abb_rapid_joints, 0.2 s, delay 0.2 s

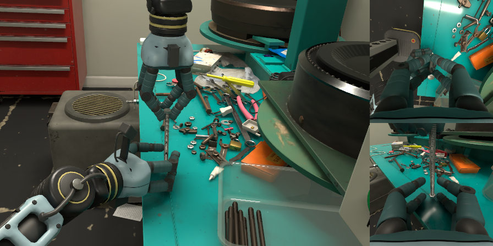R joints -6 1 -63 96 -53 -23 139, 346 210 32, 69 69 -22, 71 -70 0, 20, tips 19 -18 131, 19 18 131, -19 18 131, -19 -19 131. L joints 59 70 -62 135 -98 96 71, 346 230 132, 0 0 -100, 99 14 0, 0, tips 19 5 131, 19 -8 131, -19 -11 131, -19 10 131. Torso joints 684. Camera 293 -324 398, 14 87 -47, 99 -13 6
T_ROB_R: MoveAbsJ [-6.0,0.8,-62.6,95.6,-52.9,-22.6,139.4], vmax, fine, tool0;
T_ROB_R: g_MoveTo 19.9;
T_ROB_R: Set_thumb [18.5,-18.1,131.3];
T_ROB_R: Set_index [18.6,17.9,130.9];
T_ROB_R: Set_middle [-18.6,18.3,131.4];
T_ROB_R: Set_ring [-18.6,-18.7,130.7];
T_ROB_L: MoveAbsJ [59.3,69.5,-62.0,135.0,-98.0,96.4,70.8], vmax, fine, tool0;
T_ROB_L: g_MoveTo 0.0;
T_ROB_L: Set_thumb [18.6,5.1,130.6];
T_ROB_L: Set_index [18.6,-8.1,130.6];
T_ROB_L: Set_middle [-18.6,-10.7,131.3];
T_ROB_L: Set_ring [-18.6,10.0,131.0];
Set_torso [684.3];

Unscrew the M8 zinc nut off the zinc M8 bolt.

T_ROB_R: MoveAbsJ [0.8,5.4,-66.1,97.0,-41.9,-21.8,136.0], vmax, fine, tool0;
T_ROB_R: g_MoveTo 19.8;
T_ROB_R: Set_thumb [18.5,-17.7,130.8];
T_ROB_R: Set_index [18.6,17.8,130.7];
T_ROB_R: Set_middle [-18.6,18.2,131.5];
T_ROB_R: Set_ring [-18.6,-17.9,130.6];
T_ROB_L: MoveAbsJ [61.0,65.8,-63.3,131.7,-99.4,97.6,8.9], vmax, fine, tool0;
T_ROB_L: g_MoveTo 0.4;
T_ROB_L: Set_thumb [18.5,3.9,129.5];
T_ROB_L: Set_index [18.6,-4.1,128.8];
T_ROB_L: Set_middle [-18.6,-4.4,129.5];
T_ROB_L: Set_ring [-18.6,4.7,128.9];
